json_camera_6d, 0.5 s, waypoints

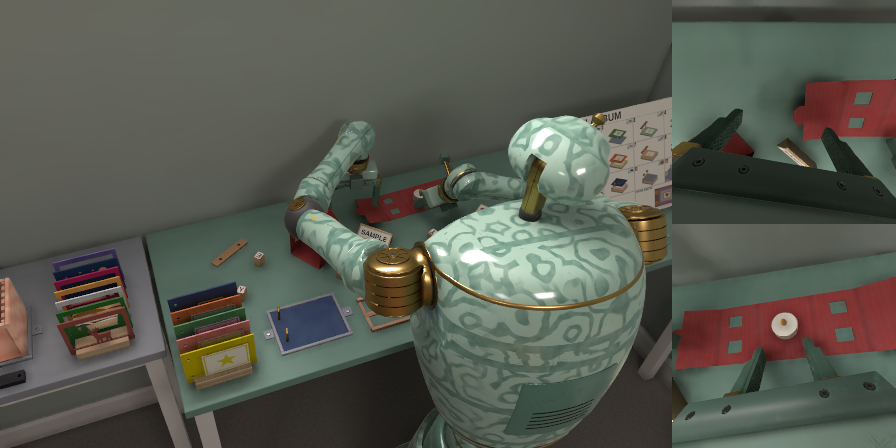R 248 -62 1695, -31 18 93, 88 -32 36, 52. L 42 -55 1647, -4 75 67, 99 -7 13, 110. Base. Camera 1172, 2 -71 -70
{"right": {"position": [0.248, -0.062, 1.695], "rotation": [-0.364, -0.930, 0.057, 0.878, -0.321, 0.355], "gripper": 0.052}, "left": {"position": [0.042, -0.055, 1.647], "rotation": [-0.144, -0.663, 0.735, 0.989, -0.069, 0.132], "gripper": 0.110}, "base": [0.000, 0.000, 0.000]}

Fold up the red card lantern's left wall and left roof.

{"right": {"position": [0.248, -0.056, 1.703], "rotation": [-0.364, -0.930, 0.057, 0.878, -0.322, 0.355], "gripper": 0.052}, "left": {"position": [0.032, -0.052, 1.645], "rotation": [-0.382, -0.649, 0.658, 0.924, -0.265, 0.276], "gripper": 0.110}, "base": [0.000, 0.000, 0.000]}
